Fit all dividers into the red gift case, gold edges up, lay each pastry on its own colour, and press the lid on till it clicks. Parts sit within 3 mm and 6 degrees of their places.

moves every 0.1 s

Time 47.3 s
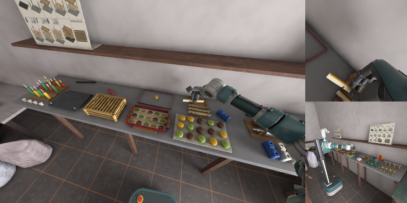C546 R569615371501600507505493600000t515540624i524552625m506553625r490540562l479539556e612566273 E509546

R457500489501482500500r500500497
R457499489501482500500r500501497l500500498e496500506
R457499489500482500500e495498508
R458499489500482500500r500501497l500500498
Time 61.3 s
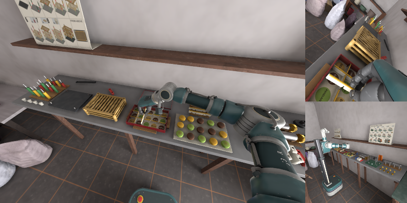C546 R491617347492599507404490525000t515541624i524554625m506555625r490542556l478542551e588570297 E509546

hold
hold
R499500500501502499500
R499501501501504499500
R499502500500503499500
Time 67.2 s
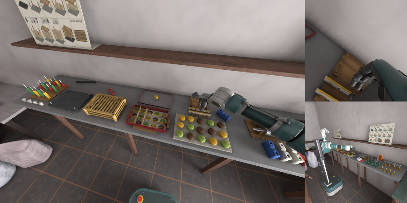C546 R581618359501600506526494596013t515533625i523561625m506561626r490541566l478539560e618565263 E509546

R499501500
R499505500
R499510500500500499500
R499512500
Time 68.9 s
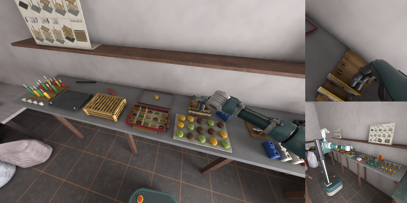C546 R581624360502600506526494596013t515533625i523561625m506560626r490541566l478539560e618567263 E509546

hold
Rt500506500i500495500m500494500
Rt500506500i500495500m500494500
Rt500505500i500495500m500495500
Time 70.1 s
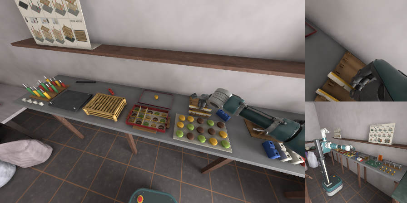C546 R580619360502600506526494596000t515541624i524554625m506554625r490540561l479540555e618566263 E509546

R482479496501491500500t501511496r500500497l500500498e502491499
R474487494500487500500e500493502
R469494493500484499500r500501497l500501498e499497503
R468499493501482499500
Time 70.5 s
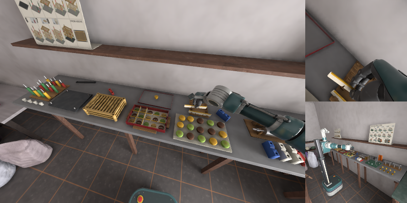C546 R569614358502600507505493600000t515541624i524554625m506554625r490541558l479540553e618563264 E509546

R468500493501482500500
R468499492500482500500r500501498l500501498
R467499492500482500500
R468499493501482500500
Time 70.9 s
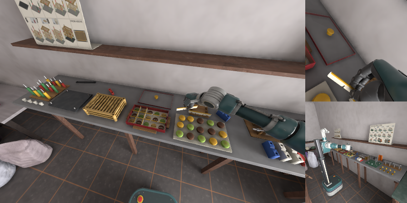C546 R555614355500600508478492597000t515541624i524554625m506554625r490542556l478542551e617564266 E509546

R468499493501482500500r499501499
R468499493500482500500
R469499493500482500500e495496510
R468499493501482500500
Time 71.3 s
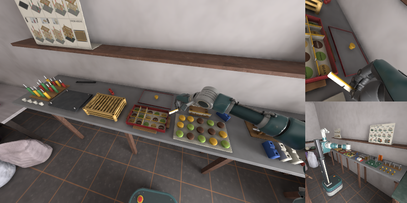C546 R542614352498600509452492588000t515541624i524554625m506554625r489542556l478542551e615564270 E509546

R468499493501482500500
R468500492500482500500
R469499493500483500500
R468499493500483500500
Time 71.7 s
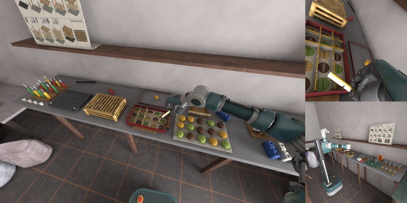C546 R528614350496600508431491572000t515541624i524554625m506554625r489542556l478542551e611564276 E509546

R468499493501482500500
R468499493501482500500
R469499492501482500500
R469499492500482500500
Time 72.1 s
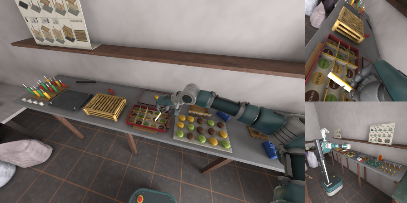C546 R515614347494599508414491550000t515541624i524554625m506554625r489542556l478542551e605565283 E509546

R468500493500482500500
R470503493501483500500
R474508494501484500500e483505514
R482508495500488500500
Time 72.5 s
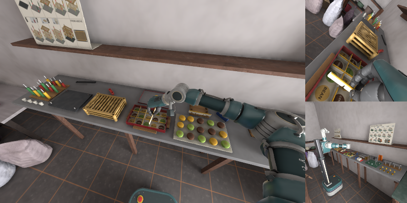C546 R503616345493599507404491527000t515541624i524554625m506554625r489542556l478542551e598567290 E509546

R491504497
hold
hold
hold
hold
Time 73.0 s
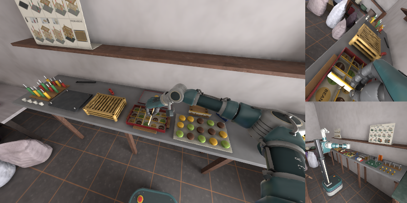C546 R502617344493599507404491525000t515541624i524554625m506554625r489542556l478542551e596568291 E509546

hold
R500501499
hold
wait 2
R499500500500497501500
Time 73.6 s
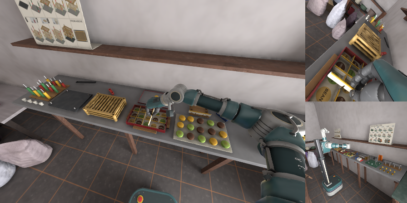C546 R502617344493599507404491525000t515541624i524554625m506554625r489542556l478542551e596568291 E509546

R499501501500494502500
R499503500
R499503500
R498503498
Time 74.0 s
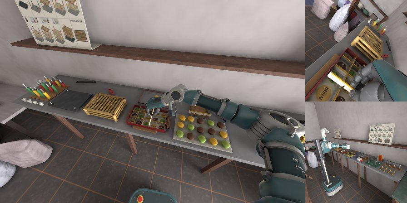C546 R502618345490599507403489520000t515541624i524554625m506554625r489542556l478542551e596570291 E509546

R498504497
R499506498498500500500
R500507500497500501500
R499508500497500501500
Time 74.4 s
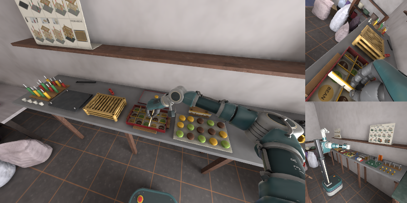C546 R502621344490599504403489520000t515541624i524554625m506554625r489542556l478542551e595571291 E509546

R499510500498500501500
R499510500
R499509500499500500500
hold
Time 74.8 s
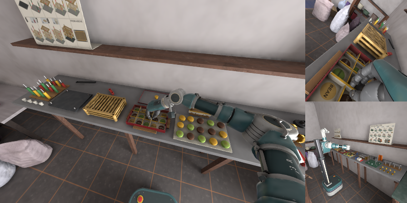C546 R502625345489599502403488521000t515541624i524554625m506554625r489542556l478542551e594574291 E509546

hold
hold
Rt501508497m500495498
Rt500503499i500498499m500498499
Rt500499500i500501500m500501500
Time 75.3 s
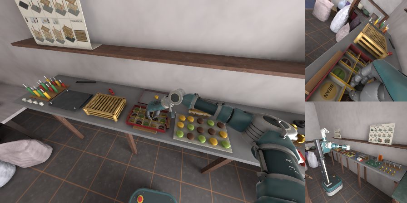C546 R502625345489599501403489521000t515540624i524554625m506553625r489542556l478542551e594574291 E509546

Rt500499500i500502500m500502500
Rt500498500i500503500m500502500
R499501499t500498500i500503500m500503500
Rt500494500i500506500m500505500r500499501l500499501
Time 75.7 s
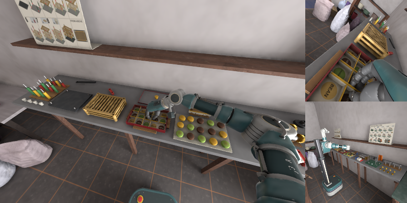C546 R502625345489599501403489521004t515538625i524557625m506556625r489542556l478542551e594574291 E509546

Ri500504500m500505500r501497503
Rr500498506l501498505
Rl501499504
R499497499r500500503l501498504
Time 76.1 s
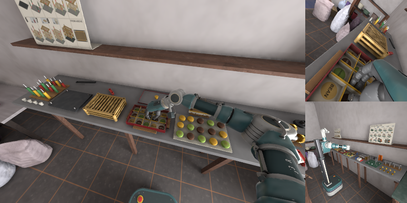C546 R502625345489599501403489521013t515533624i524561625m506561625r490540561l478540555e594574291 E509546

R500487499r500501504l501498503
R503477500r500500504l501499503
R511477501500506499500r500501503e511486495
R521484502500512499500m501500500r500500502e518485489
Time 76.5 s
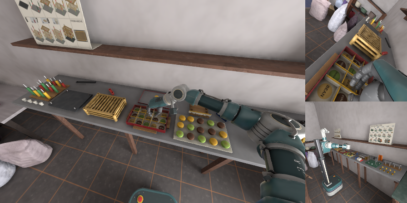C546 R506617345489599502404489526013t515533624i524561625m506561625r490541565l479538558e597570290 E509546

R527492502500516500500l500501501e521488484
R529498502500518500500
R528499502500518499500
R528499502499518499500
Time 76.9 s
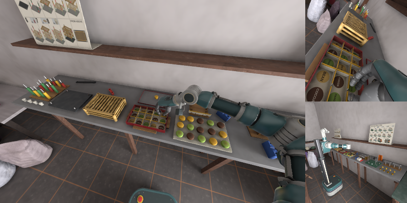C546 R518616346491599504414490551013t515533624i524561625m507561625r490540566l479539559e606566282 E509546

R528499503499518499500
R529500503500518499500
R529500502500519499500
R529500502499519499500
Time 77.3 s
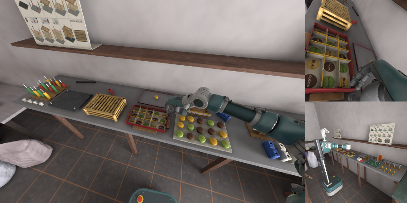C546 R532616348493600506432491573013t515533624i524561625m507561625r490540566l479539559e612564274 E509546

R528499502499518499500
R528499503500518499500
R529499503500518499500e509497485
R529499502500518499500e508494487
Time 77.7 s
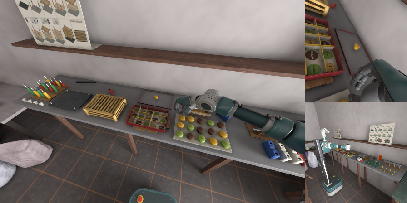C546 R545616349495600507454492588013t515533624i524561625m507561625r490540566l479539559e616564267 E509546

R528499502500519499500e507496488
R528499503500519499500
R529499503499518499500
R529500502499518499500
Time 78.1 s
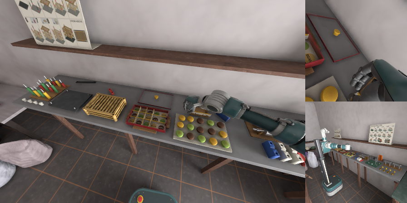C546 R558615350498600507480493598013t515533624i524561625m507561625r490540566l479539559e619562262 E509546

R529500503500518499500
R528499503500518499500
R528499503500519499500
R528501502500519499500
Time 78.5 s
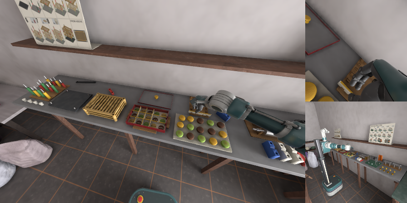C546 R571615352500600507508493599013t515533624i524561625m507561625r490540566l479539559e620563259 E509546

R525506502499517499500
R520508502499515499500
R511505501500509499500
hold
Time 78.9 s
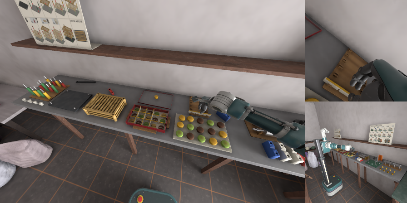C546 R579618353502600506526494596013t515533624i524561625m507561625r490540566l479539559e620564259 E509546

hold
R498500499
R498501499500500500500
R499506499
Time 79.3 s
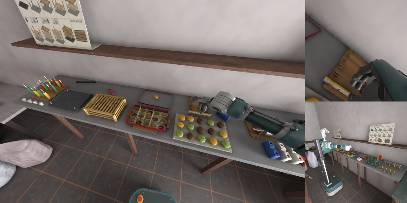C546 R578619353502600506526494596013t515533624i524561625m507561625r490540566l479539559e620564259 E509546

R499511499
R498513499
R498512500e499501502
hold
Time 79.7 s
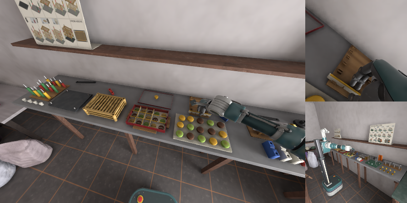C546 R578624353502600506526494596013t515533624i524561625m507561625r490540566l479539559e620565259 E509546

R499501499
hold
hold
Rt500503500i500499500m500497500
Rt500505500i500497500m500495500
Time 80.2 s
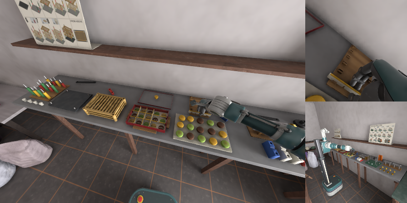C546 R578624353502600506526494596011t515534625i524560625m507559625r490540566l479539559e620565259 E509546

Rt500505500
Rt500505500i500496500m500495500
Rt500505500i500496500m500495500
Rt500505500m500495500
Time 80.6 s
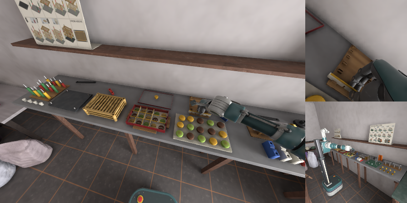C546 R578624353502600506526494596000t515539625i524556625m507554626r490540566l479539559e620565259 E509546

Rt500501500i500496501m500499500
Ri500496500
Rt500503499m499498499
Rt501508497i499499498m499495498
